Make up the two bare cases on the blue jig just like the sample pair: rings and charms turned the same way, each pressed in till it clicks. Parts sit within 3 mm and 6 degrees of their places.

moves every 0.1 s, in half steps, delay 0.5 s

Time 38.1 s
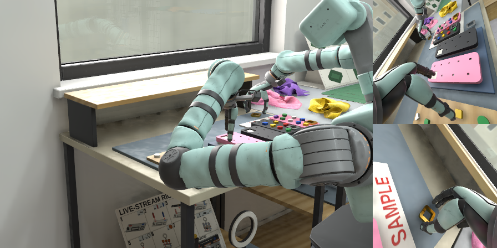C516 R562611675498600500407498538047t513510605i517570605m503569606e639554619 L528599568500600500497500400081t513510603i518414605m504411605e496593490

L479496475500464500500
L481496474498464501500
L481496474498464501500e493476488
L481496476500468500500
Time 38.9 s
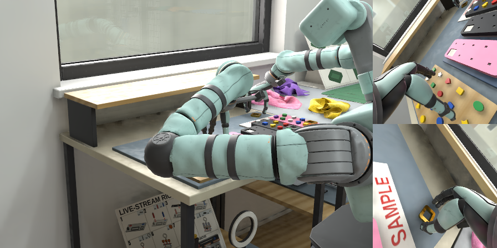C516 R562611675498600500407498538047t513510605i517570605m503569606e639554619 L518599557500600500554500416081t513510603i518414605m504410605e490582481

hold
hold
hold
hold
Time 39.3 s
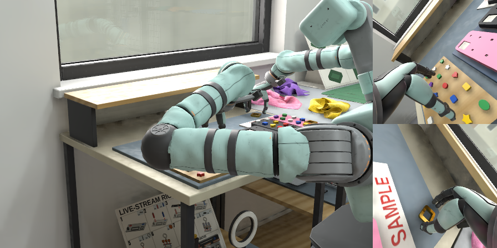C516 R562611675498600500407498538047t513510605i517570605m503569606e639554619 L516599554500600500565500424081t513510603i518414605m504410605e489577478

hold
L502498499
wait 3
R501504498502500499500t500505500i500495500m500495500
R499512498502502499500
R499510498i500495500m500495500
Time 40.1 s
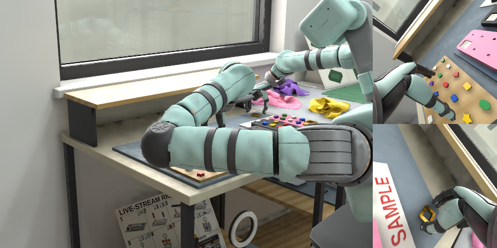C516 R562611675498600500407498538047t513510605i517570605m503569606e639554619 L516599554500600500565500424081t513510603i518414605m504411605e489577479

R501506498t500504500i500495500m500494500
Rt500504500i500495500m500494500
Ri500495500m500494500
Rt500504500i500495500m500494500
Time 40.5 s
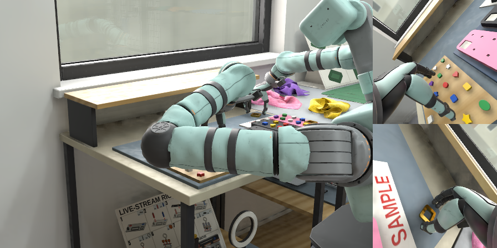C516 R562612675499600501408498538041t513512605i517566605m503566606e639555620 L516599554500600500565500424081t513510603i518414605m504410605e489577479

Rt499500500i500495500m500499500
Ri500497500
R501496498t500505499m500498499
R501480498t501510499i500496499m500496499
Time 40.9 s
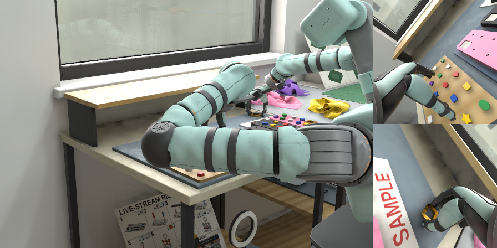C516 R562613675499600501408498539032t513515605i517560605m503559606e639555620 L516599554500600500565500424081t513510603i518414605m504411605e489577479

R500460492501502502500
R491446467501506502500t501510499i500495499m500495499e504464491 Le500506500
R480444439500512500500i500494499
R470462417499514498500
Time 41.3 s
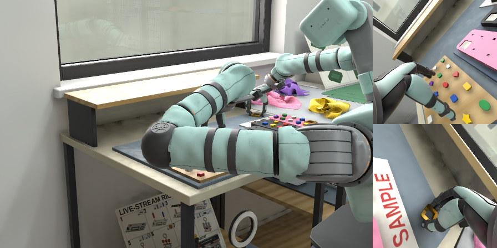C516 R562613676499600501408499539031t513515605i517558606m503558606e639555620 L516599554500600500565500424081t513510603i518414605m504410605e489577479

R464484402500514500500t500510498
R460496397500514500500e491474490
R460498395500514500500e482484494
R460496397500516500500e471482493
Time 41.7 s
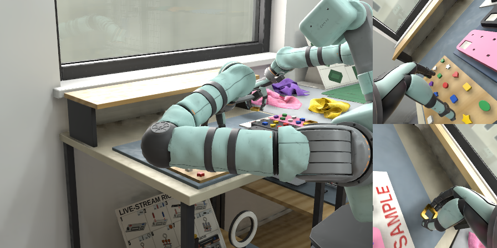C516 R560604669498600501410498543030t513516605i517558606m503558606e642548617 L516599554500600500565500424081t513510603i518414605m504411605e489577479

R462494396498516501500e460474488
R462498396498516501500e451480488
R460498397498516501500e443486488
R460498397498514501500
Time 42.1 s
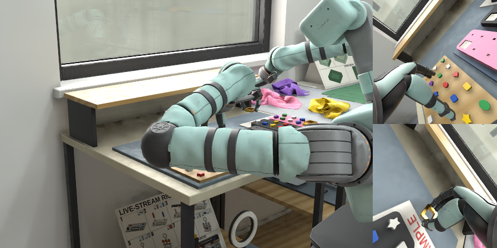C516 R551602647498600502415498553030t513516605i518558606m503558606e642541615 L516599554500600500565500424081t513510603i518414605m504410605e489577479

R460496397500514500500
R462496396500516500500
R462498398498514499500
R466498412498512501500
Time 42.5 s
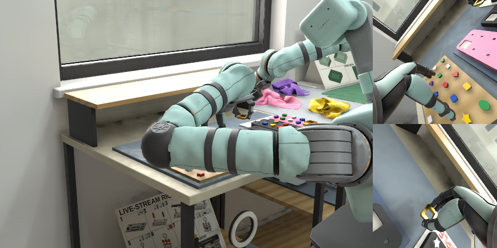C516 R542602624498600502422497563030t513516605i518558606m503558606e633535612 L516599554500600500565500424081t513510603i518414605m504410605e489577479

R472498427498512501500
R482504449498508501500
R490510472500504500500
R497508488
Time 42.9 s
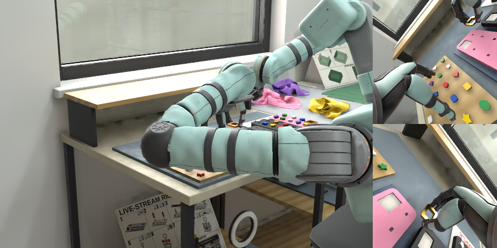C516 R532602599499600502430498572030t513516605i518558606m503558606e617529604 L516599554500600500565500424081t513510603i518414605m504411605e489577479

Re490500494
hold
hold
hold
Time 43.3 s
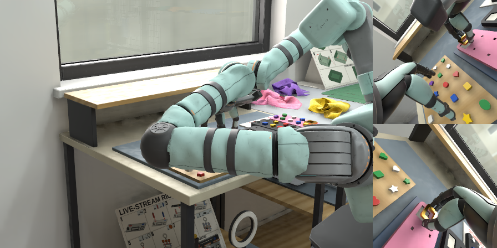C516 R529604589499600502435498576030t513516605i518558606m503558606e607526597 L516599554500600500565500424081t513510603i518414605m504411605e489577479

R502496499
hold
R504496501
hold
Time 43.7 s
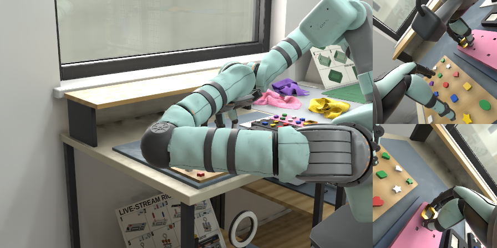C516 R529605590499600502434498575030t513516605i518558606m503558606e606526596 L516599554500600500565500424081t513510603i518414605m504410605e489577479

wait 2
R498498501500496500500
R496500501501492502500
R498502501501494502500
R502504499
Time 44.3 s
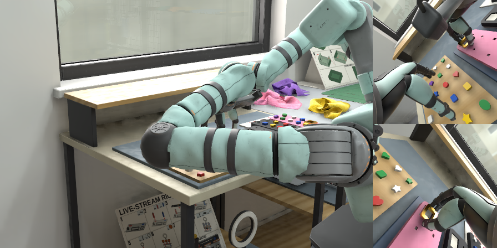C516 R529604590499600502434498575030t513516605i518558606m503558606e607526596 L516599554500600500565500424081t513510603i518414605m504410605e489577479

hold
hold
hold
Rt499505499i500497499m500498499
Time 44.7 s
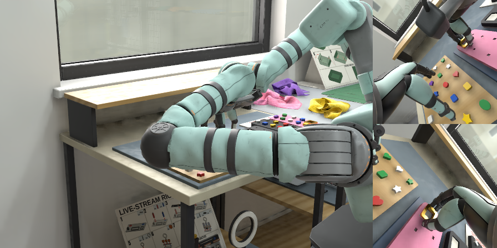C516 R528605590498600502432498573030t513516605i518558606m503558606e607527597 L516599554500600500565500424081t513510603i518414605m504410605e489577479

R502498499t500501500i500500501m500499500
Rt500499500i500501500m500501500
Rt500498500i500502500m500502500
R501492498t500498500i500502499m500503500
R501486498t500497500i500503500m500503500
R502484499t500496500i500506500m500506500
R502486499t500499500i500504500m500505499
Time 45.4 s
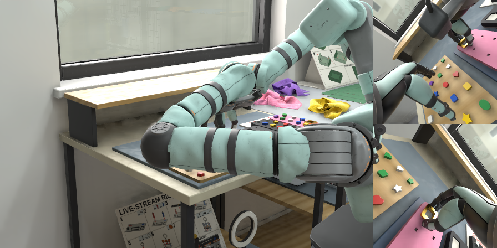C516 R528605590499600502431498573031t513515605i518559606m503558606e607527598 L516599554500600500565500424081t513510603i518414605m504410605e489577479

R502490499t500501500
R502494499m501501499
hold
hold
